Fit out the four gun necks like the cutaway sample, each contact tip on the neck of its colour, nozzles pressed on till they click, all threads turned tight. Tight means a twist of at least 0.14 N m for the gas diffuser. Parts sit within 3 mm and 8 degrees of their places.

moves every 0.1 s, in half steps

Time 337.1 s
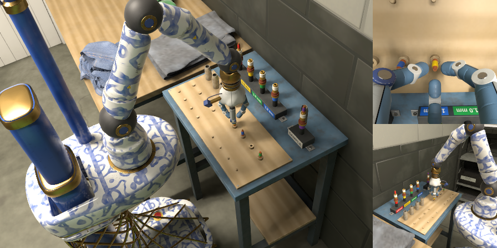C548 R509762484500600500509500600020t500482646i516509646m485509646e459640465

R501508501
R501516501
R501522501
R501526499
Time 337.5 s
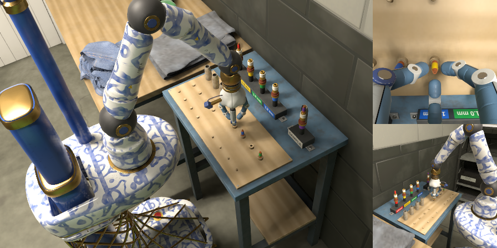C548 R510765485500600500509500600020t500482646i516509646m485509646e461641466

R500528500
R500526500
R499516499
hold
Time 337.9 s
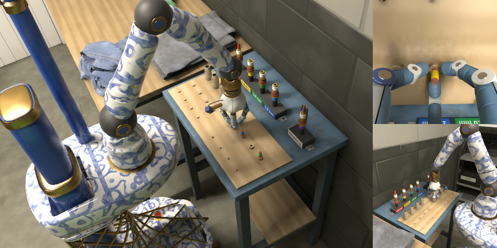C548 R510770485500600500509500600020t500482646i516509646m485509646e464643468

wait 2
Rt500502500i498499500m502499500
Rt500504500i496498500m504498500
hold
Rt500504500i496498500m504498500
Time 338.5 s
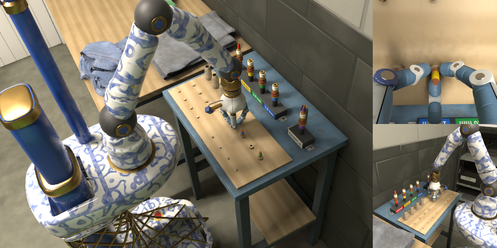C548 R510770485500600500509500600014t500485646i513507647m487507646e464643468

Rt500504500i496498500m503498500
Rt500502499i496498498m503498498
Rt500501500i498499500m501499500
Rt500501500i497498499m503499499
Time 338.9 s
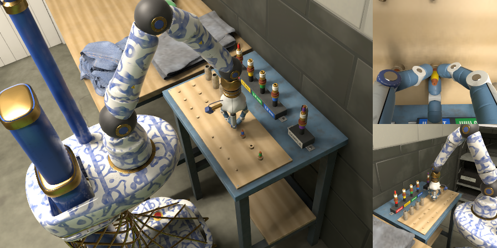C548 R510770485500600500509500600008t500488646i510506646m490506646e464643468

Rt500505498i494496497m506497497
Rt500508496i490494494m511494494
R500498500t500508496i490494494
R500490500
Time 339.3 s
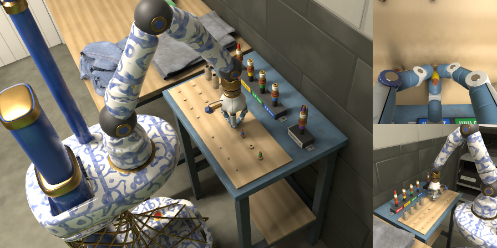C548 R509770485500600500509500600006t500489646i510505646m491505646e464643468

R500476500i490494494m509495495
R501462501
R502450504
R508438518
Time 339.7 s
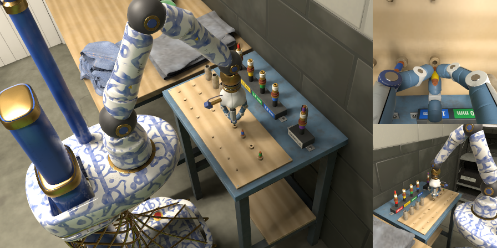C548 R510763485500600500509500600005t500489646i509505646m491505646e460640466

R515430536
R521432559
R529436577
R533444587
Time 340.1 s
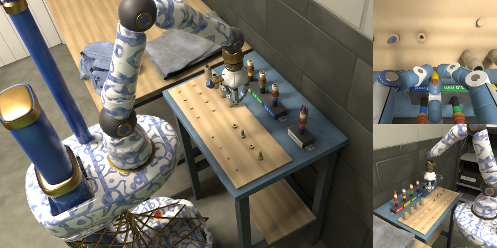C548 R514749496500600500510500600005t500489646i509505646m491505646e456639467

R535450591
R534454595
R535458597
R536462598
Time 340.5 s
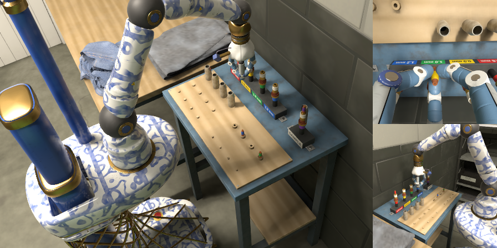C548 R521739515500600499510501600005t500489646i509505646m491505646e460643474

R536468598
R533478593
R529490580
R521510553
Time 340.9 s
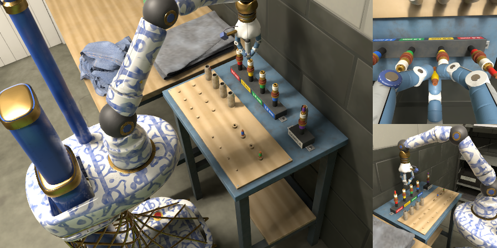C548 R527734532500600499510501600005t500489646i509505646m491505646e468652485

R512526528
R504522510
hold
hold
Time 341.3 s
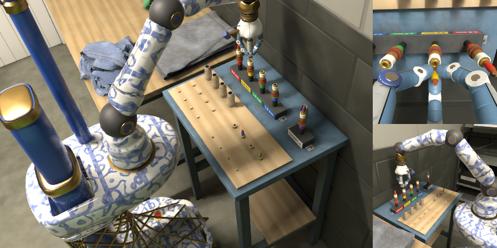C548 R530737537500600499510501600005t500489646i509505646m491505646e470655487

hold
R500504497
R497508497
R499510499
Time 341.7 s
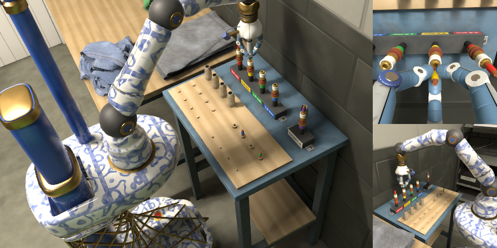C548 R529738537500600500510500600005t500489646i509505646m491505646e470655487

R500510500
R500510500
R499510499
R499512499
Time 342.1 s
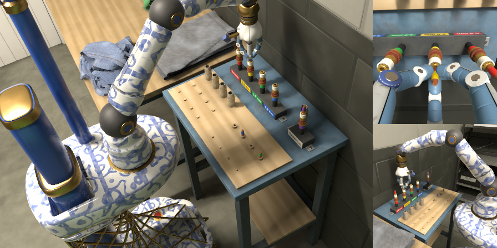C548 R529740537500600500510500600005t500489646i509505646m491505646e470655487

R500512500
hold
hold
hold
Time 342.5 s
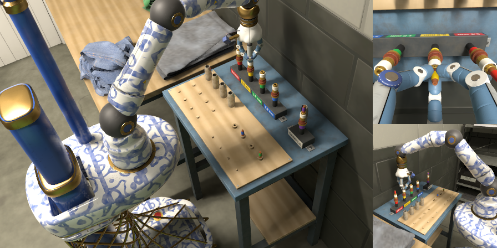C548 R529742537500600500510500600005t500489646i509505646m491505646e470656488

Rm508494495
Rt500505498i492495496m506496497
Rt500502499i497498499m502499499
Rt500499500i501500500m500501500
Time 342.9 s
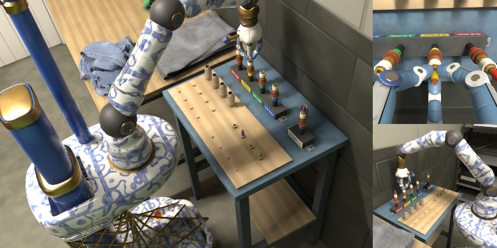C548 R529742537500600500510500600006t500489646i510505646m490505646e470656488

Rt500499500i501501500m499501500
Rt500498500i502501500m499501500
Rt500498500i502501500m498501500
Rt500496500i503502500m497502500
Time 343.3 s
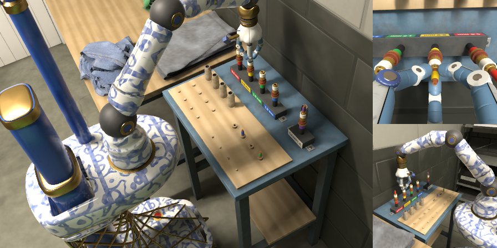C548 R529742537500600500510500600010t500487646i511507647m489506646e470656488

Rt500497500
Ri503502500m497501500
Rt500498500m498501500
Rm498501500
R500498500
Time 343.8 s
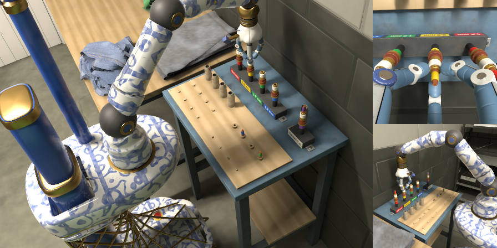C548 R529742537500600500510500600018t500483646i515509647m485508646e470656488

R500492500i501500500
R500474500
R500456494
R501458465
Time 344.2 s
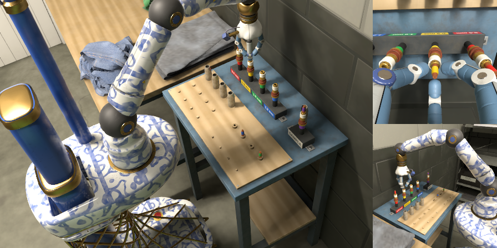C548 R529737537500600500510500600020t500482646i516509647m485509646e469654487

R500470431
R499490402
R499504391
R500516387
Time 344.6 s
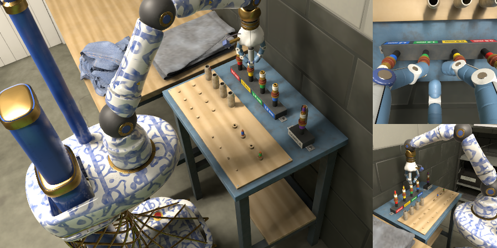C548 R529734519501600500510500600020t500482646i516509647m485509646e465646476

R498520385
R498524385
R498524385500498500500e485482464
R498528385
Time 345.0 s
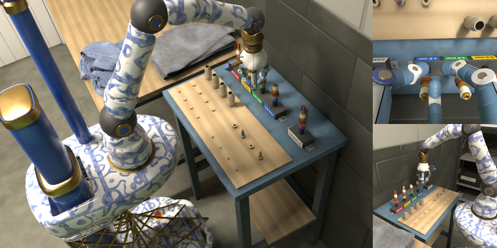C548 R529739495500600501509499600020t500482646i516509647m485509646e462641467

R497530387
R499532388
R499534388
R497538390
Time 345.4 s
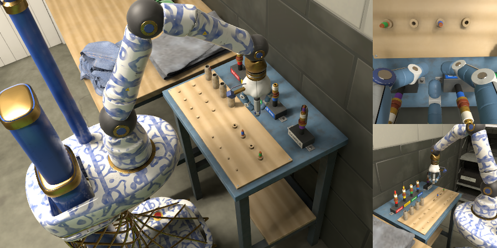C548 R528746472500600501509499600020t500482646i516509647m485509646e461640460

R497542393
R500548401
R499550414
R498552441
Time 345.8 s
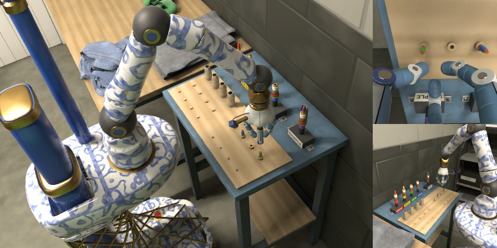C548 R528756452500600501509499600020t500482646i516509647m485509646e466642453

R498548468
R500530489
R500510497
hold
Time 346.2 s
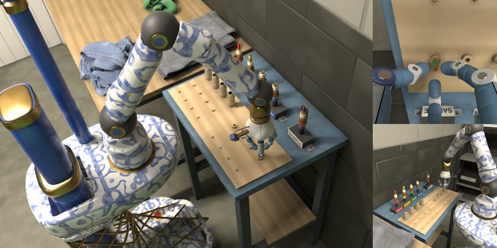C548 R528763447500600501509499600020t500482646i516509647m485509646e470644452

hold
R500508503
R500516503
R500522503
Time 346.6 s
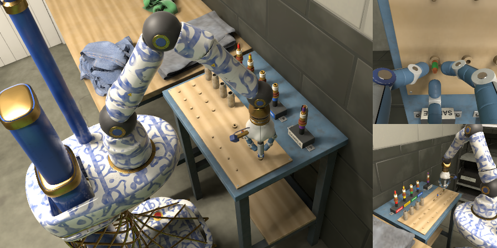C548 R528765448500600500509500600020t500482646i516509647m485509646e470645452

R499524501
R500528500
R500526500
R500516500
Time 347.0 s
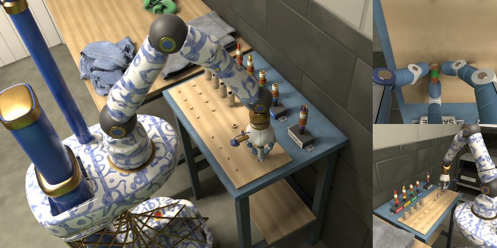C548 R528770448500600500509500600020t500482646i516509647m485509646e474647452

hold
R500500500
hold
Rt500502501i497499500m502499501
Rt500504501i496498500m503498501
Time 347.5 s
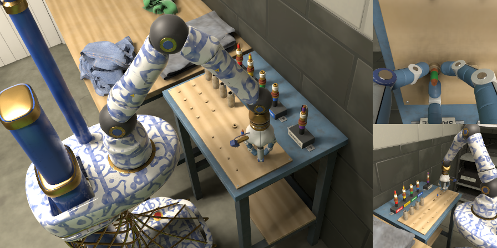C548 R528770448500600500509500600018t500483647i515508647m485509647e474647452

Ri496498500m504498500
Rt500505500i495497500m505497500
Rt500503498i496498498m504498498
Rt500507497i492496496m508495496
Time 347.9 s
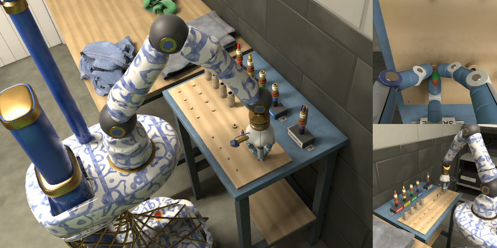C548 R528770448500600500509500600008t500488646i510506646m490506646e474647452

R500498500t500502499i498499499m502499499
R500488500t500504499i495497498m505497498
R500476500t500507497i491495495m509495495
R500462500t500509496i490493494m511494494
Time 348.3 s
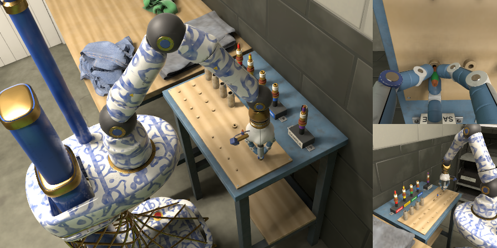C548 R527767448500600500509500600006t500489646i509506646m490505646e473646452

R500450503
R503438523
R507434545
R512436572
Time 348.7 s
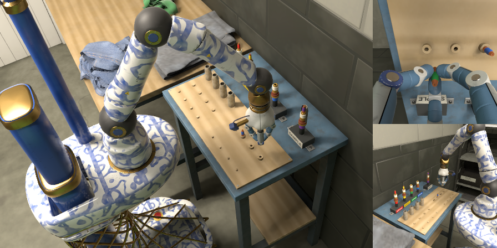C548 R528754454501600500509500600005t500489646i509505646m491505646e466642453

R514442590
R515450600
R514456604
R515460606
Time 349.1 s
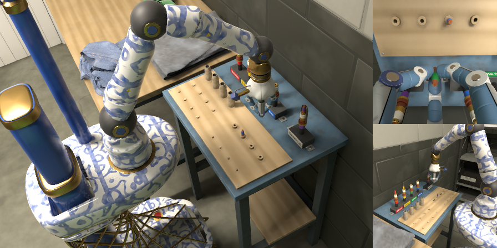C548 R532744475500600500509500600005t500489646i509505646m491505646e463641460

R514462607
R514464607
R515468609501498501500
R515472609
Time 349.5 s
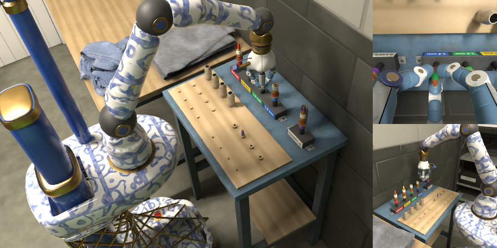C548 R535737497500600500508500600005t500489646i509505646m491505646e465644467

R517476607
R514484602
R512494592
R509512561
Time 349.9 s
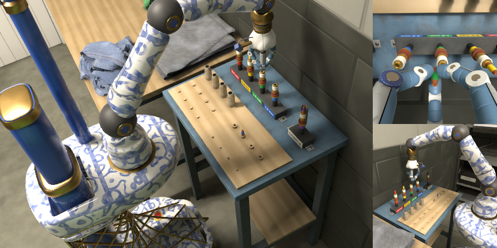C548 R538734515500600500508500600005t500489646i509505646m491505646e470650477

R504526531
R502520510
R500508503
hold
hold
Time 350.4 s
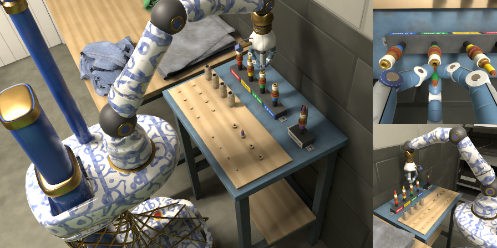C548 R538738519500600500508500600005t500489646i509505646m491505646e472652479

R499502499
R499506499
R499508499
R499510499
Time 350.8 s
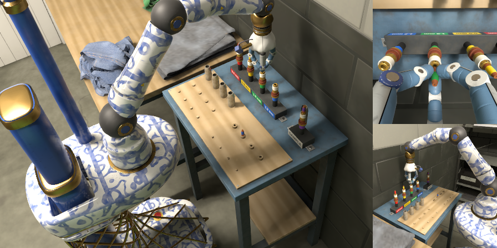C548 R538739519500600500508500600005t500489646i509505646m491505646e472652479

R499510499
R500512500
R500512500
R500510500
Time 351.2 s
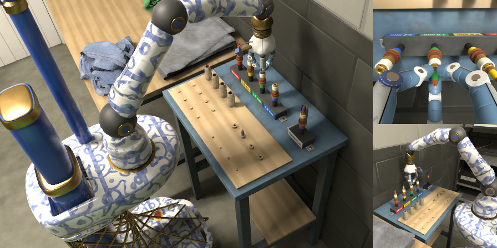C548 R538741519500600500508500600005t500489646i509505646m491505646e473653479

R500506500
hold
hold
hold
Rt500504498i495497498m505497498
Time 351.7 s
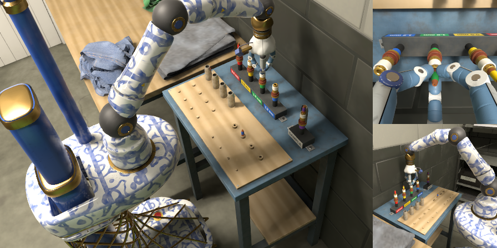C548 R538742519500600500508500600005t500489646i509505646m491505646e473653479

Rt500499500i499500500m501500500
Ri501500500m499500500
Rt500498500i501501500m499501500
Ri502501499m498501499
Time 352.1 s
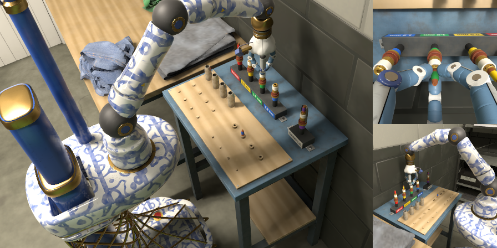C548 R538742519500600500508500600008t500488647i510506646m490506647e473653479

Rt500497499i502501499m498501499
Rt500495500i504502500m496502500
hold
Ri503502501m497502501
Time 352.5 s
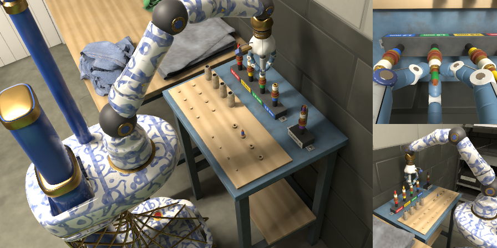C548 R538742519500600500508500600017t500483646i514508646m486508646e473653479

hold
hold
R500496500
R500486500
R500468500
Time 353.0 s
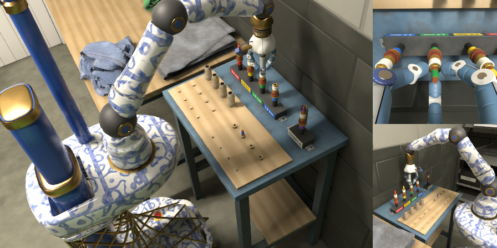C548 R538740519500600500508500600019t500482646i515509646m485509647e473653479

R494454489e482484496
R485452472e471472487
R475470448e467464471
R467500424
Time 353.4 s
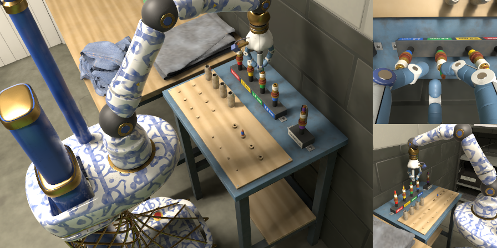C548 R534733512500600501508499600019t500482646i515509646m485509647e467648476

R461526413
R460538412
R460544415
R460550415
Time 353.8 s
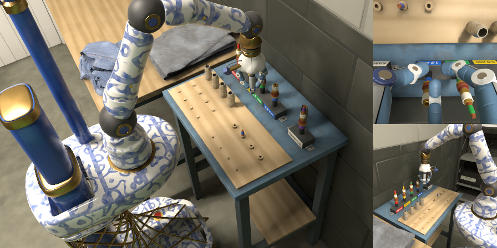C548 R526741494500600501508499600019t500482646i515509646m485509647e461641467

R460552418
R463556420497500500500
R466558426
R469558434
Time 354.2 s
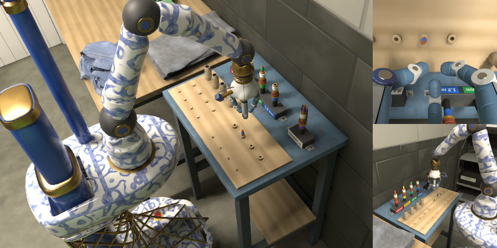C548 R519752480500600500508500600019t500482646i515509646m485509647e458639462

R476554450
R485548469
R494536486
hold
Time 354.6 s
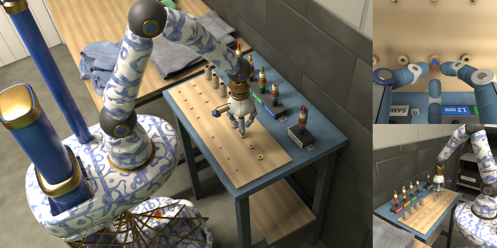C548 R515762472500600500508500600019t500482646i515509646m485509647e462640461

hold
hold
R500508500
R500516500
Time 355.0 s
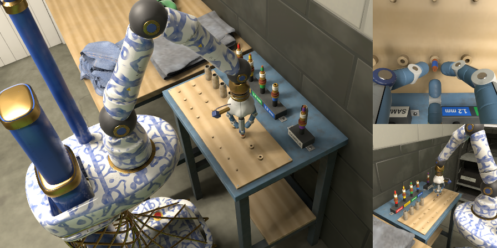C548 R515763472500600500508500600019t500482646i515509646m485509647e462641461

R500522500
R500526500
R500528500
R500526500
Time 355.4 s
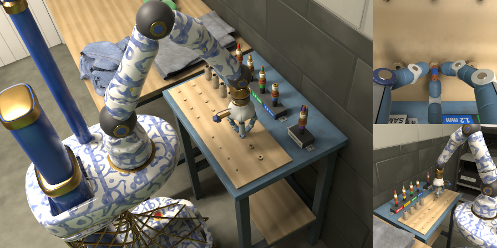C548 R515769472500600500508500600019t500482646i515509646m485509647e466643462

R500516500
hold
hold
hold
Rt500505500i496498500m504497500
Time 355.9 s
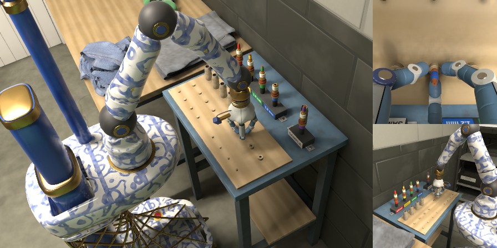C548 R515770472500600500508500600019t500482646i515509646m485509647e467644463

hold
Ri496497500m504497500
Rt500501500i499499500m501499500
Rt500504498i495497497m505497497
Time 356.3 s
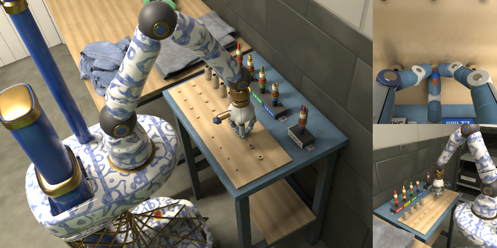C548 R515770472500600500508500600010t500487646i511507647m489506647e467644463

Rt500502500i498499500m502499500
Rt500501500i498499499m503499499
Rt500504498i494497497m506497497
Rt500507496i490494494m510494494
